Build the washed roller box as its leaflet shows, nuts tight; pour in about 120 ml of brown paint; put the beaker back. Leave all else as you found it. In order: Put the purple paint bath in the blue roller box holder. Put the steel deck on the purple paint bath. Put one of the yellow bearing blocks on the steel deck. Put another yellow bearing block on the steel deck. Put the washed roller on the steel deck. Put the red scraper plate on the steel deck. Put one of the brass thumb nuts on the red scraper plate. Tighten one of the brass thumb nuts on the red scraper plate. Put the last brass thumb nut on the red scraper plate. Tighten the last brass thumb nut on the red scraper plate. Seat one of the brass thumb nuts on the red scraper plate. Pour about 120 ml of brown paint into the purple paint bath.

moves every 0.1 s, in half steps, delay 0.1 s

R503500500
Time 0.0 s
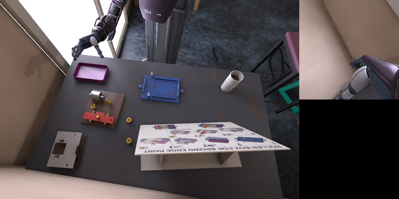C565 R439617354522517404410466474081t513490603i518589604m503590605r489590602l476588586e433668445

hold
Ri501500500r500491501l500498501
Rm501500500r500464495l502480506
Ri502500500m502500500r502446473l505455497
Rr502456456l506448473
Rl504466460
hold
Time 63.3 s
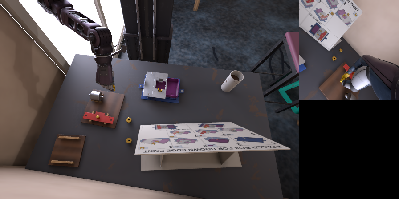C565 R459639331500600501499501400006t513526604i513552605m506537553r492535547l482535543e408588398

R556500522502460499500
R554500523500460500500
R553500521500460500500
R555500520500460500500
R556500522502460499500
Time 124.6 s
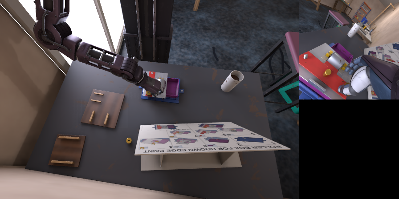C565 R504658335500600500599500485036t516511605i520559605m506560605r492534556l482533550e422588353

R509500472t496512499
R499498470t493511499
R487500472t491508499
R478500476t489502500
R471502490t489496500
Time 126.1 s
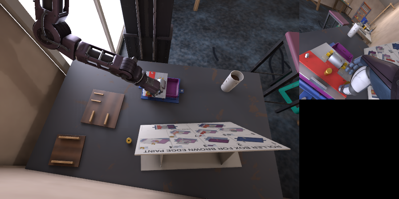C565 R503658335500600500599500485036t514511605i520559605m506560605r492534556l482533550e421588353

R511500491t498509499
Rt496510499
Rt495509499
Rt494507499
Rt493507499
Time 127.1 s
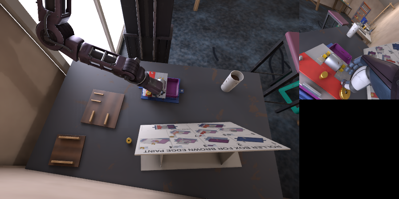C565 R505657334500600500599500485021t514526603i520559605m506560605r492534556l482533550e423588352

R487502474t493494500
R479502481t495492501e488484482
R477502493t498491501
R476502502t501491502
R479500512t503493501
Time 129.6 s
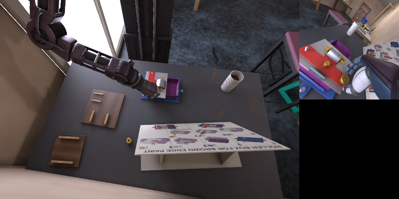C565 R499658333500600500599500485031t508516604i520559605m506560605r492534556l482533550e419586351

R521500514t504502500
R526500507t502505500
R526500497t501507499
R524498491t500508499
R518498481t499510499
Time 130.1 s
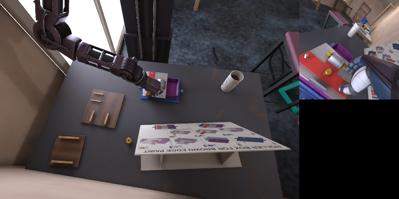C565 R503658335500600500599500485035t515512605i520559605m506560605r492534556l482533550e421588353

R513500474t496511499
R503500469t493510499
R493500469t490509499
R482500474t488504499
R473502486t490497500
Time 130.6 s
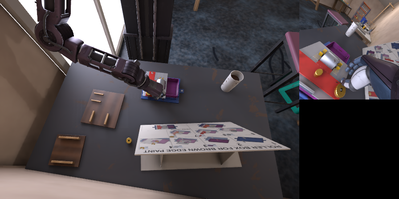C565 R505657331500600500599500484020t518527603i520559605m506560605r492534556l482533550e424587349

R470502498t492493501
R475502510t495490502
R482502519t499489502
R490502523t503489502
R503500526t506492501
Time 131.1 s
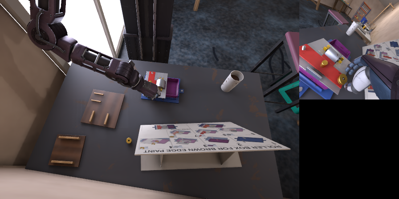C565 R499658331500600500599500485026t504521604i520559605m506560605r492534556l482533550e419585350

R512500521t507496501
R521500517t507499500
R526500507t505502500
R527500499t504504500
R525500490t502507499
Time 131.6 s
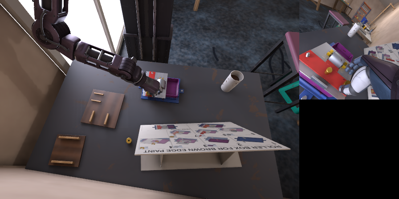C565 R503658335500600500599500485035t514512605i520559605m506560605r492534556l482533550e420588353

R516500482t499508499
R510500474t497510499
R500500472t494509499
R492500471t492509499
R483500473
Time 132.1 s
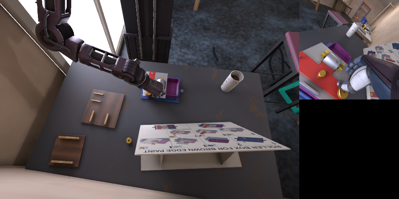C565 R505658333500600501599500484027t524520604i520559605m506560605r492534556l482533550e424588351

R477500480t488500500
R471502493t486494501
R470504504t485489502
R473504511t485483503
R476502514t485477505
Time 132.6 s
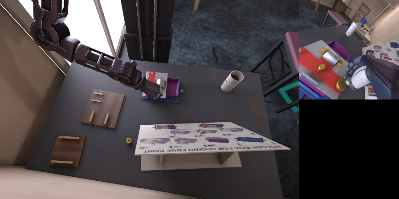C565 R502657331501600500599499485010t517537599i520559605m506560605r492534556l482533550e421586350

Rt487471505
Rt490465506
R479502499t493461505
Rt494456504
R476502499500500503500t495453503
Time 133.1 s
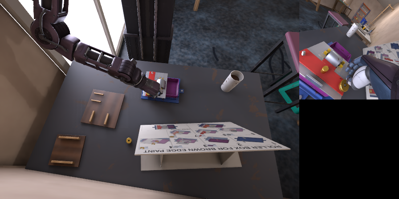C565 R502657333501600500599499485008t509539599i520559605m506560605r492534556l482533550e420587351

R472492500t497451502
R464476500t497451502
R462472500t498453501
R484486500t502488499
R502502499t505519501
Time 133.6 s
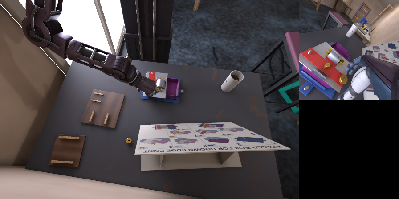C565 R497653333500600500599500485055t507492603i520559605m506560605r492534556l482533550e416584352

R507518499t504526502
R506526501t503520500
R501526502t501506500m500499500
R501518502500486500500t501503500
R501510502500466500500t501502500i499498500m500498500
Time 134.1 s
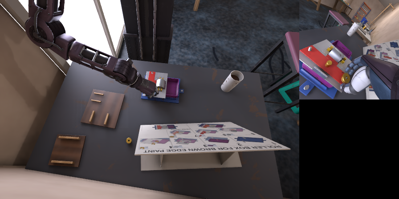C565 R498658333500600500599500485031t512516605i520559605m506559605r492534556l482533550e417585352

R500502497500464500500t501513497i499493499m499494498r500500498l500500499e515462432
R500500497500478500500t500507499i499497500m500498499r500500499l501500500
Rt499500500i500502500m500502500r500500501
R503500503t499497501r500500501l500500501
Rt499497501
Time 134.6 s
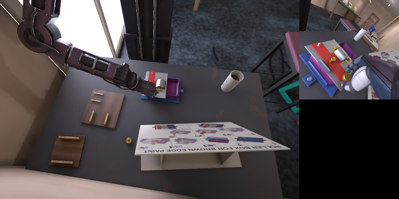C565 R497658333500600500600500505024t513521604i519557605m505558605r492534555l483533550e419580342

Rt500504500i500496500m500496500
Rt500506500i500496500
Rt500507499i500496500m500496500
Rt500500499i500496500m500496500
Ri500498500m500501500
Rt501513497i499495499m500495498r500500499l500500499
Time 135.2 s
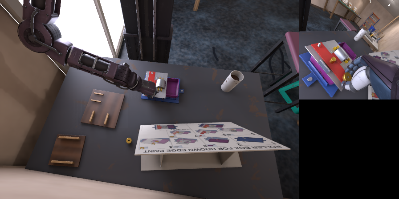C565 R497658333500600500600500504021t512521604i520555605m505555605r492534556l482533550e419580342

Rt503526492i499491497m499490496r500500497l501500498
Rt504533487i498487495m499486494
R503500500500504500500i498487495l501500498
R504498499500518500500i498486495m500485493r500500498l501500498
R504498499500532500500t502529487r500500498
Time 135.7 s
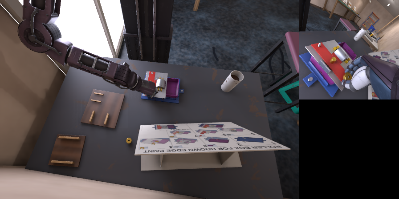C565 R497659333500600500600500503016t513525604i520553605m505555605r492534553l483533548e419580342

R504498499500540500500r500500498l500500498
R504500499500540500500i498488495r500500498l500500498
R504500499498542501500
R503500497498542501500t506530486r500500498l500500498
R503498497500542500500
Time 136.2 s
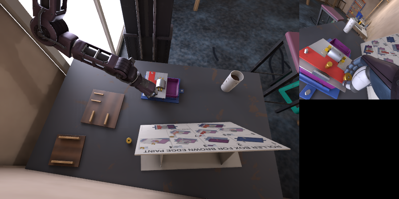C565 R498659334500600500595500470016t510524604i520551604m506555605r492534550l482533545e418588357

R502498496499542498500
R503500497499542498500m498484493r500501499l500501499
R503500497498542501500
R503498497498540501500
R502498496498540501500
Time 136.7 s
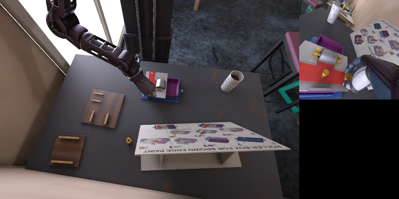C565 R498659334500600500579500439016t510525604i521552604m504555605r492534548l482534544e421595373

R502500496500542500500t508530487r500501499l500501499
R502500496500540500500
R502498499500524500500
hold
Rt510529487i497487496r499501499
